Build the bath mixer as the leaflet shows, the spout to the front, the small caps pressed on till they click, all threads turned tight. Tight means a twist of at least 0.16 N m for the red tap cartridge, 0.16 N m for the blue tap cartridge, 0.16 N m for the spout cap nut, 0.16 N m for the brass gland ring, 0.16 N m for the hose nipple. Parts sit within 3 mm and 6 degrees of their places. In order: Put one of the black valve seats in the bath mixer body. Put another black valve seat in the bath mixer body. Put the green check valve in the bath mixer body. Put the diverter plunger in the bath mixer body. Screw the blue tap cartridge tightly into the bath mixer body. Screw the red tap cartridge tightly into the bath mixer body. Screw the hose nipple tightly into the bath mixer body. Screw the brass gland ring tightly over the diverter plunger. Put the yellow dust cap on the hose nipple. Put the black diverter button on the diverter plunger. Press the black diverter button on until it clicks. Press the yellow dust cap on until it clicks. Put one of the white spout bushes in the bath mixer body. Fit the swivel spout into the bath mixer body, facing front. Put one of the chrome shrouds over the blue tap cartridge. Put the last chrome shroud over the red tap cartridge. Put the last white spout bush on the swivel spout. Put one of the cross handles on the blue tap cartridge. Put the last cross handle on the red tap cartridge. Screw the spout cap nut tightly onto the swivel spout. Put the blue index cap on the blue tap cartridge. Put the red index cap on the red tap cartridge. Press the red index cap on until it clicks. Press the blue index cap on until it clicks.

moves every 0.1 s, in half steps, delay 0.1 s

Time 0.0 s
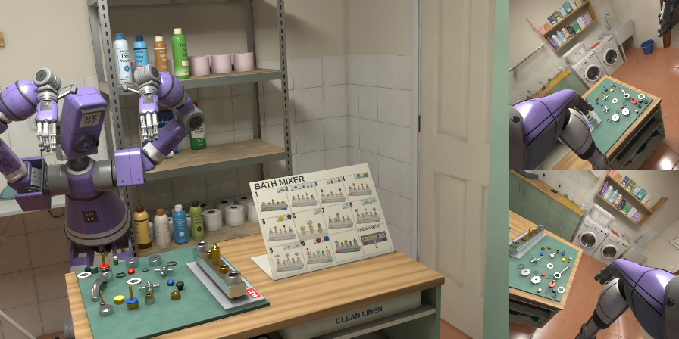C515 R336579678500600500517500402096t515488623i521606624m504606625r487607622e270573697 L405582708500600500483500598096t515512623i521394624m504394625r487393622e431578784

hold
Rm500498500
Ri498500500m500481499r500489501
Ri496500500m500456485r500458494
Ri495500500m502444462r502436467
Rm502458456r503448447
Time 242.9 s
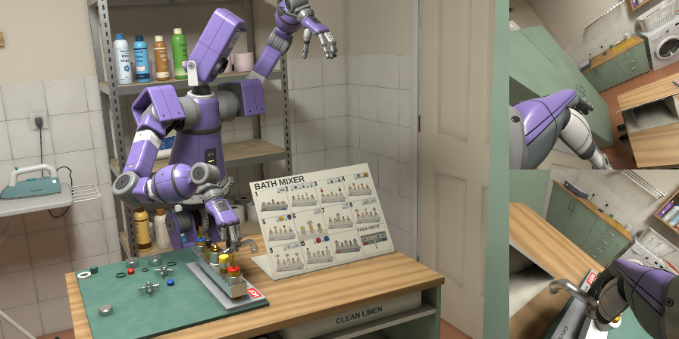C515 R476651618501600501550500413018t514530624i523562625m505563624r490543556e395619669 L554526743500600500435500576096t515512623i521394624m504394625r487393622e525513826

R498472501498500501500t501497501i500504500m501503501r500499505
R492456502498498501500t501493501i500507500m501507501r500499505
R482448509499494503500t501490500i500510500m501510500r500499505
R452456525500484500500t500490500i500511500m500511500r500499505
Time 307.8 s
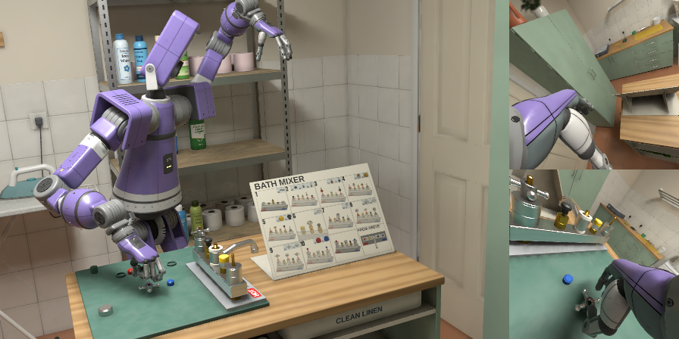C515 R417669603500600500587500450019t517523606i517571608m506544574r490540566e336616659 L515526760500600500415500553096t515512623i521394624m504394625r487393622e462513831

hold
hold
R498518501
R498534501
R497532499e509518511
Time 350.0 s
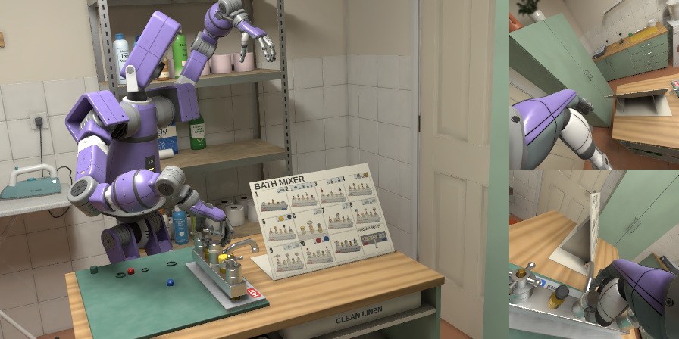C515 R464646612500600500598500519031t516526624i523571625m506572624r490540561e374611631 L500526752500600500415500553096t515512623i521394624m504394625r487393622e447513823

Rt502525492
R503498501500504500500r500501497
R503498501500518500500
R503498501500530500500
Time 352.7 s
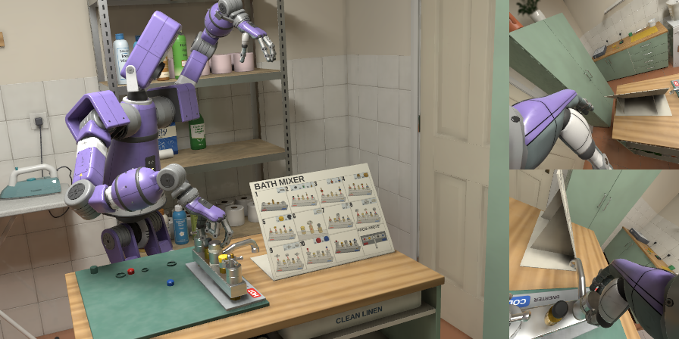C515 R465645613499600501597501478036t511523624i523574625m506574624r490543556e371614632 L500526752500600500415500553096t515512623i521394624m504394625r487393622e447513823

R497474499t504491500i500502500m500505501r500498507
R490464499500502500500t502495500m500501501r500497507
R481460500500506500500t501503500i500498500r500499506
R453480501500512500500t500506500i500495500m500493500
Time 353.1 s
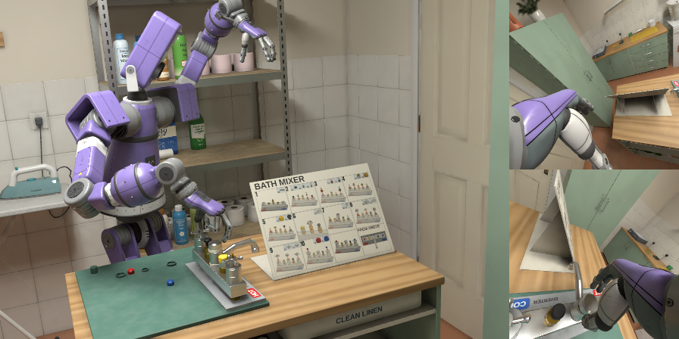C515 R464640613500600500597500476049t515515624i523579625m506580625r490541562e370613631 L500526752500600500415500553096t515512623i521394624m504394625r487393622e447513823

R424510502500516500500m500495500
R408528503500520500500t500504500i500495500m500495500r500500501
R405534502500522500500t500503500i500496500m500495500
R402540501501524502500t500503500i500496500
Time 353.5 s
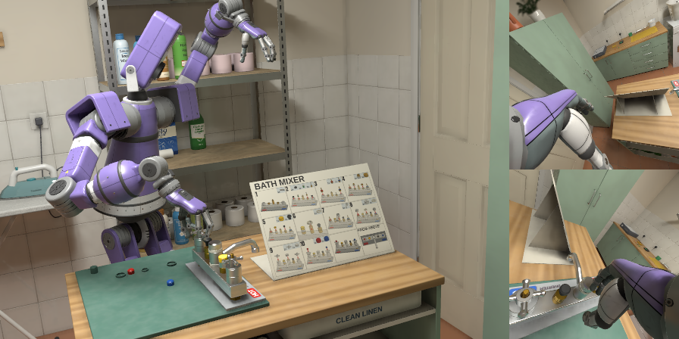C515 R449640613500600500594500465038t515520624i523574625m506574625r490540566e355611631 L500526752500600500415500553096t515512623i521394624m504394625r487393622e447513823

R411546503501522502500t500500501i501500500m501500500
R438564503500514500500t501505499i500498499m500498499r500500499
R468580501501506502500t500501500i500499500m500499500r499500500
R488576500501502502500t500505499i500498500m500497499r500500499
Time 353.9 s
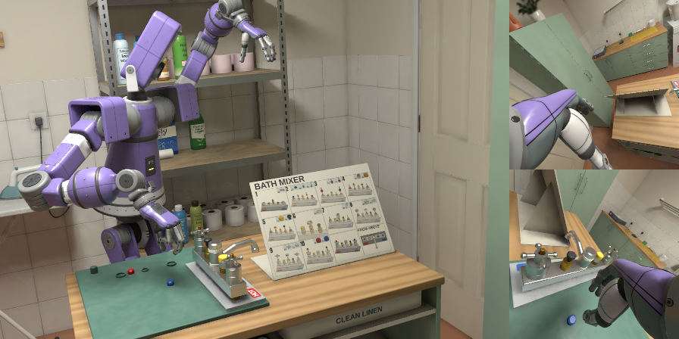C515 R431651614500600500588500452033t515523624i524571625m506571625r490540566e335606635 L500526753500600500415500553096t515512623i521394624m504394625r487393622e447513823

R497556499t501512497i499494499m500494498r500500498
R500536500t500500501i500501500m500500501r500500501
R501518502i500501500m500502501r500500501
R500508500t499493502i501503501
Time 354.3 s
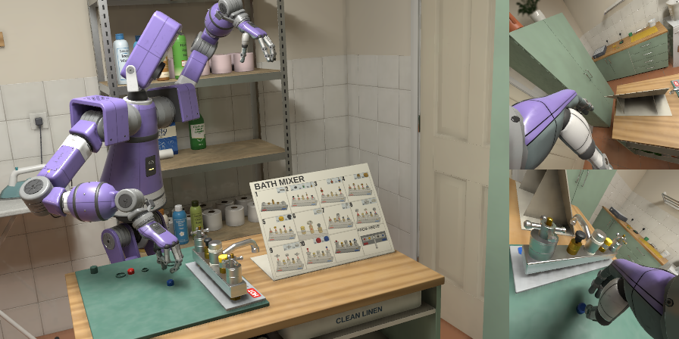C515 R430663614500600500587500451020t516531623i523566624m506566624r490540565e335611639 L500526752500600500415500553096t515512623i521394624m504394625r487393622e447513823

hold
R500502500
hold
hold
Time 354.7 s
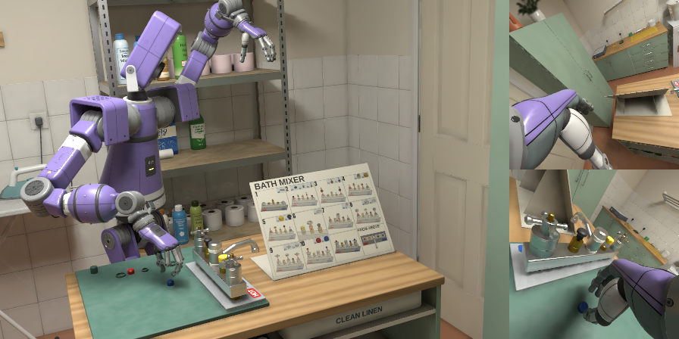C515 R430665614500600500587500451030t515525625i524570625m506569625r490540566e335612639 L500526752500600500415500553096t515512623i521394624m504394625r487393622e447513823

R500512500
R498526501
R498534501
R500534500
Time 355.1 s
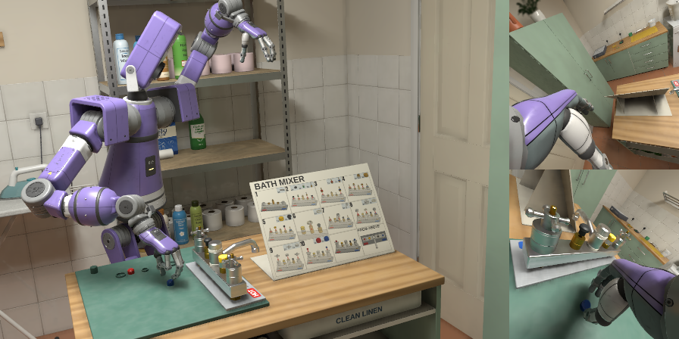C515 R430668614500600500587500451030t515525625i524570625m506569625r490540566e335613640 L500526752500600500415500553096t515512623i521394624m504394625r487393622e447513823

R500524500
R500514500t500504500i500497500m500497500
R500508500t500507500i500495500m500495500
R500504500499498498500
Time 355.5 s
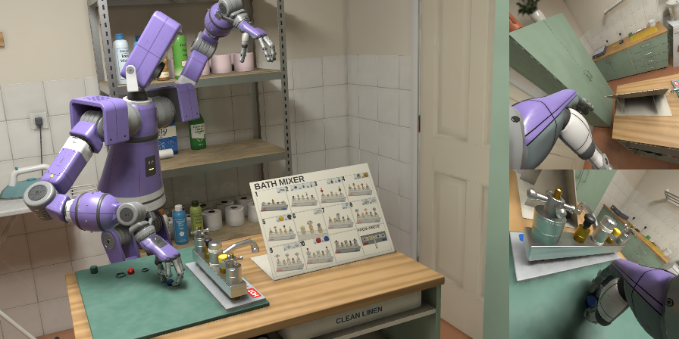C515 R430673614500600500587500451027t515526625i524568625m506568625r490540566e336616642 L500526752500600500415500553096t515512623i521394624m504394625r487393622e447513823

Rt500505500i500495500m500495500
R500500500500502500500t500505500i500495500m500495500
Rt500505500i500495500m500495500
R500500500500500500500t500501500i500495500m500499500
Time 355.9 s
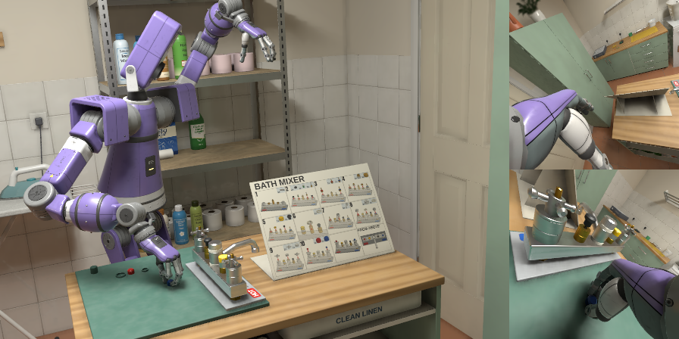C515 R430673614500600500587500451016t515531625i524562626m506562626r490540566e335616642 L500526753500600500415500553096t515512623i521394624m504394625r487393622e447513823

Rt501505498i499498499m500499499
Rt501510497i499497499m500497498r500500498
Rt502514495i499496498m500494497r500500497
Rt501513496i499495498
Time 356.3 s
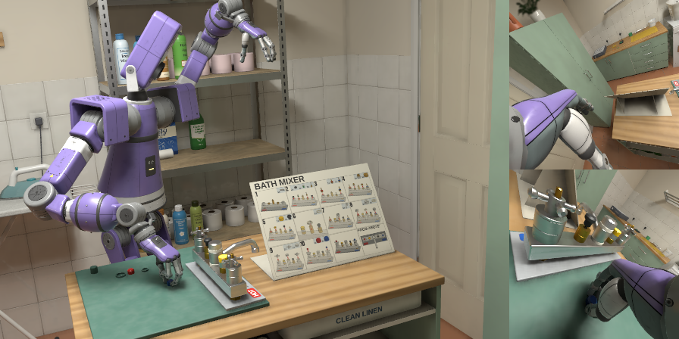C515 R430673614500600500587500451014t515533625i524562626m506562625r490540565e335616642 L500526752500600500415500553096t515512623i521394624m504394625r487393622e447513823

Ri499494498r500500497
Rr500500497
hold
R500494500r500500497
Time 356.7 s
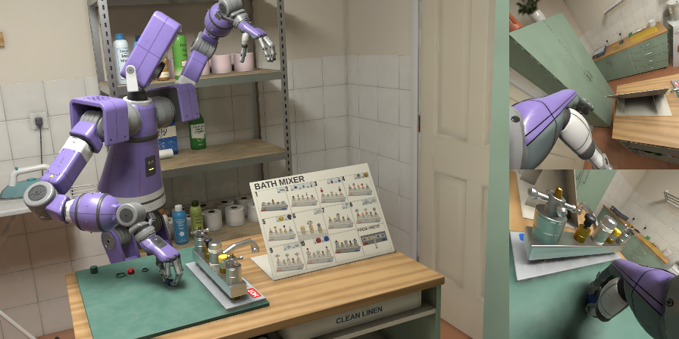C515 R430673614500600500587500451013t515534624i524561625m507562625r490540561e335616642 L500526752500600500415500553096t515512623i521394624m504394625r487393622e447513823

R500486500
R500470500
R500454500t500511497r500501498
R502432503
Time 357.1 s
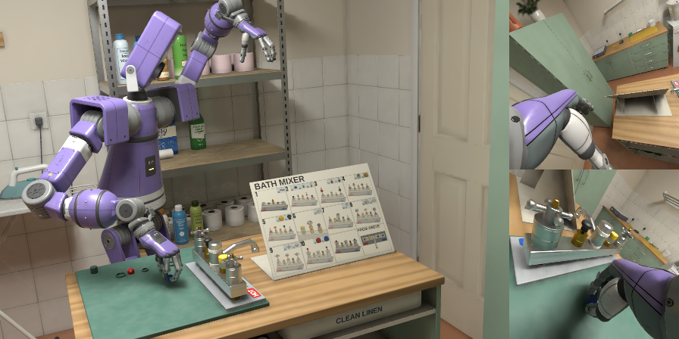C515 R430668614500600500587500451013t515533624i524561625m507562625r490540559e335614641 L500526752500600500415500553096t515512623i521394624m504394625r487393622e447513823

R507418507500498500500
R518412522498496501500r500501499
R531414539501492502500
R546428559501488502500
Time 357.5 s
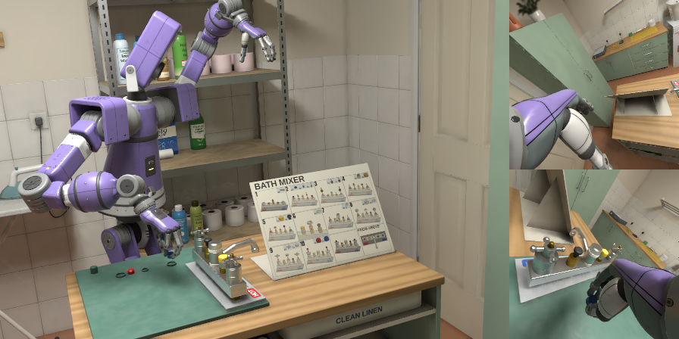C515 R432650618500600499588500453013t515533624i524561625m507562625r490542557e335608636 L500526752500600500415500553096t515512623i521394624m504394625r487393622e447513823

R555446570500486500500r500501499
R560458574500486500500
R554466568500488500500
R546476559502490499500
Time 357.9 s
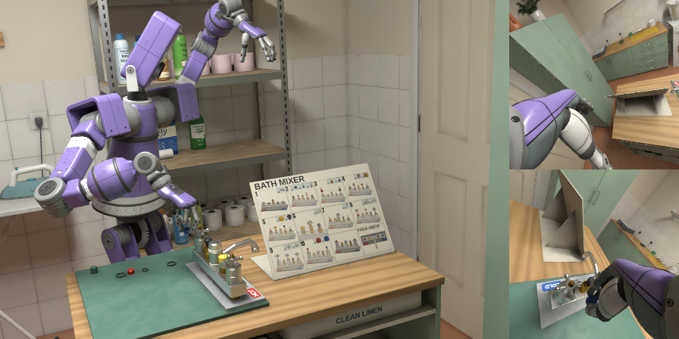C515 R444639633500600499592500462013t515533624i524561625m507562625r490543556e348612633 L500526752500600500415500553096t515512623i521394624m504394625r487393622e447513823

R532490541502492499500
R519500523500494500500
R510506513
hold
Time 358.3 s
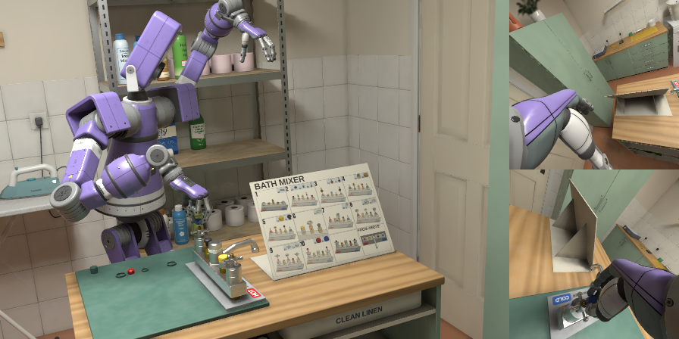C515 R451637641500600499594500467013t515533624i524561625m507562625r490543556e359616634 L500526752500600500415500553096t515512623i521394624m504394625r487393622e447513823

R500504500
hold
hold
hold
R498504501
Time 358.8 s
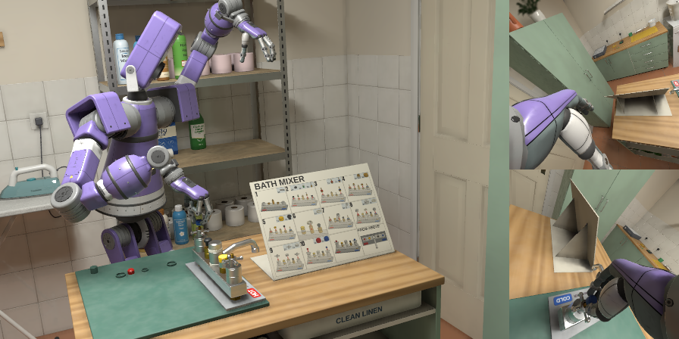C515 R451638641500600499594500467013t515533624i524561625m507562625r490543556e359616634 L500526752500600500415500553096t515512623i521394624m504394625r487393622e447513823

R498508504
R499510503
R501510502502500499500
R500508500
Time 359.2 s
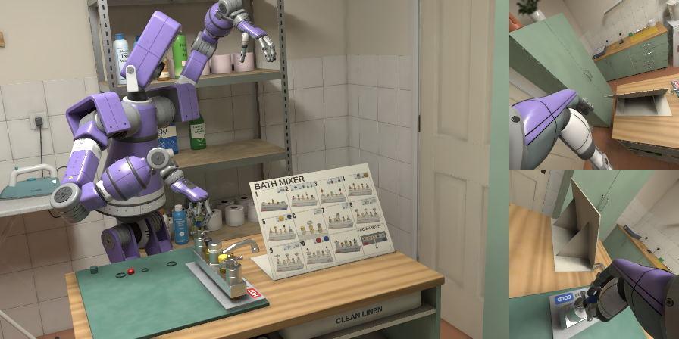C515 R451639641500600500594500467013t515533624i524561625m507562625r490543556e358617635 L500526752500600500415500553096t515512623i521394624m504394625r487393622e447513823

hold
hold
hold
R500504500
R500508500
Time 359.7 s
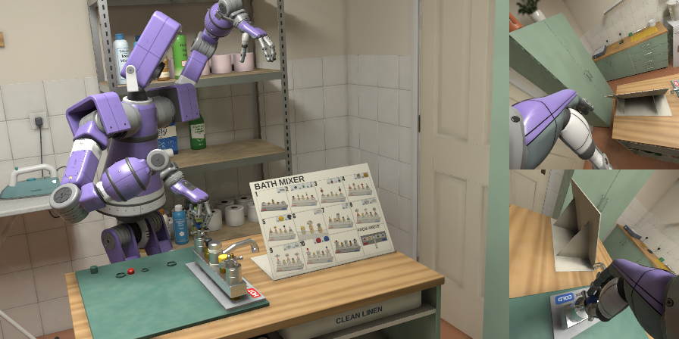C515 R451640641500600500594500467013t515533624i524561625m507562625r490543556e358617635 L500526752500600500415500553096t515512623i521394624m504394625r487393622e447513823

hold
R500502500
hold
hold
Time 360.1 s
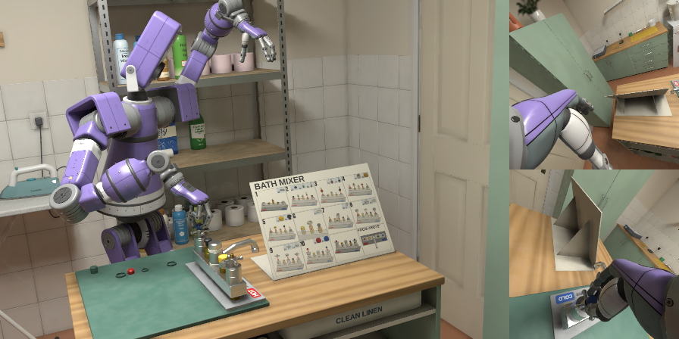C515 R451641641500600500594500467013t515533624i524561625m507562625r490543556e357617635 L500526752500600500415500553096t515512623i521394624m504394625r487393622e447513823

Rt501506498i499498499m500497499
Rt500501500i500499500m500499500
Rt500499500i500501500m500501500
Rt500498500i500502500m500502500
R500496500t500498500i500502500m500502500
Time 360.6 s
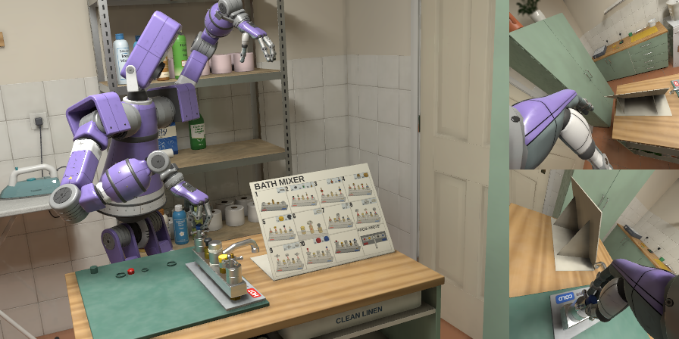C515 R451641641500600500594500467016t515532625i524562625m507563625r490543556e357617635 L500526752500600500415500553096t515512623i521394624m504394625r487393622e447513823

R500492500t500498500i500503500m500503500
R500482500498500501500t500494500i500506500m500506500r500499504
R498474501498498501500m500504500r500498506
R488470500500488500500r500497507
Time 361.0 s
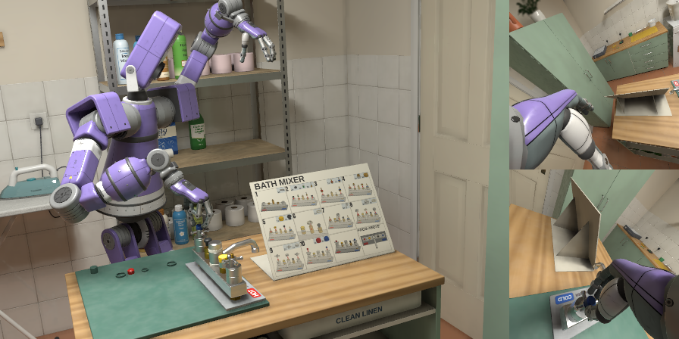C515 R451639641500600500594500467022t514529625i524565625m507567625r490543557e358617635 L500526752500600500415500553096t515512623i521394624m504394625r487393622e447513823

R476474499500476500500r500499505
R458492497500460500500r500500504
R446514496501448502500r500500503
R439530496501440502500e419448494
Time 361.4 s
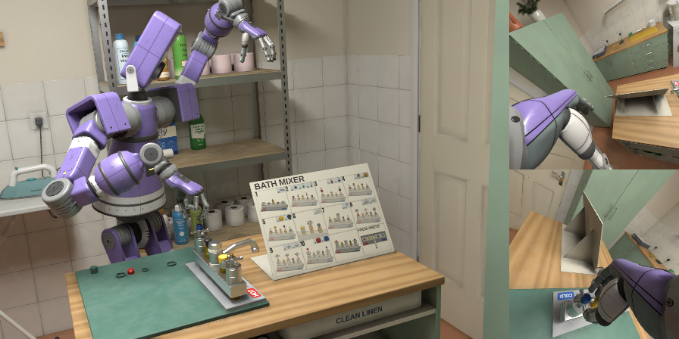C515 R445635641500600499599500485029t514525624i524569625m507569625r490540564e352611632 L500526752500600500415500553096t515512623i521394624m504394625r487393622e447513823

R436538495502436499500e427448500
R437540497502436499500
R437538494500436500500
R437540494500436500500
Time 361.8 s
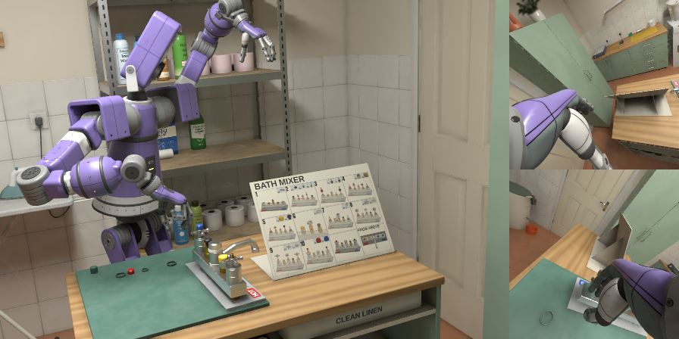C515 R431642640500600500595500531029t514525624i524569625m507569625r490540566e336599631 L500526752500600500415500553096t515512623i521394624m504394625r487393622e447513824

R436540495500436500500
R435540498500436500500
R435540498501434502500
R436542495499434503500
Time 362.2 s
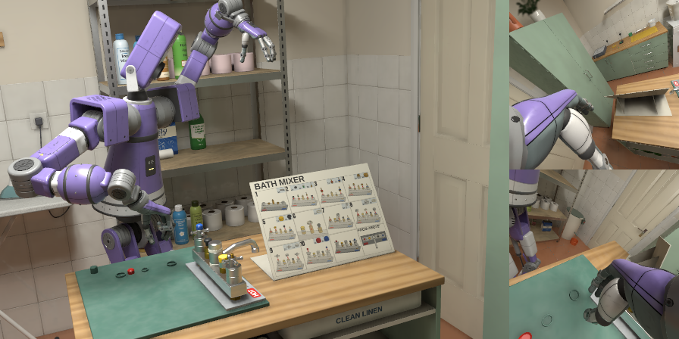C515 R417651639501600500570500572029t514525624i524569625m507569625r490540566e331594632 L500526752500600500415500553096t515512623i521394624m504394625r487393622e447513823

R436542495498434501500
R439538496500438500500
R442536498500442500500
R454528498498454501500
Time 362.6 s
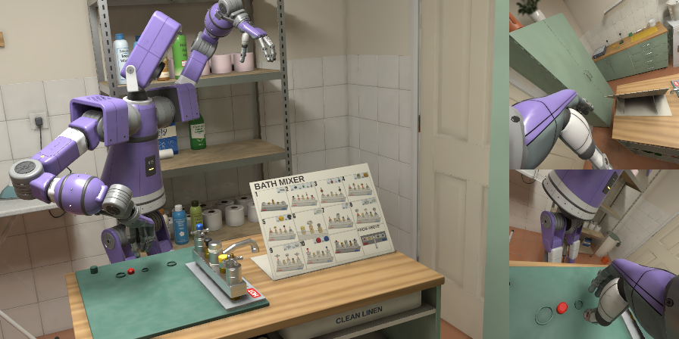C515 R403660639501600500528500596029t514525624i524569625m507569625r490540566e331596632 L500526752500600500415500553096t515512623i521394624m504394625r487393622e447513823

R468520498499466503500
R480512498499480503500
R488508500500490500500
R496504500500494500500
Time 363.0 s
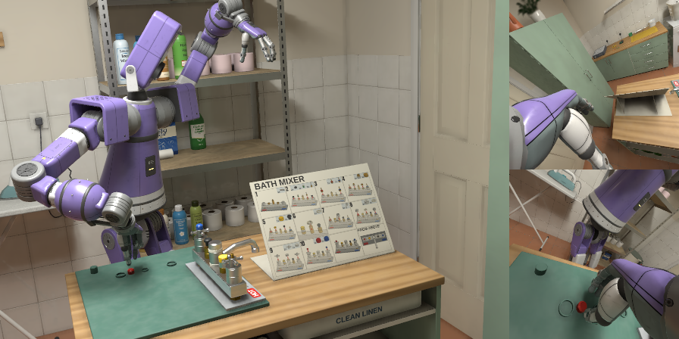C515 R396665638500600500501500600029t514525624i524569625m507569625r490540566e332598632 L500526752500600500415500553096t515512623i521394624m504394625r487393622e447513823

hold
R500500500
hold
hold
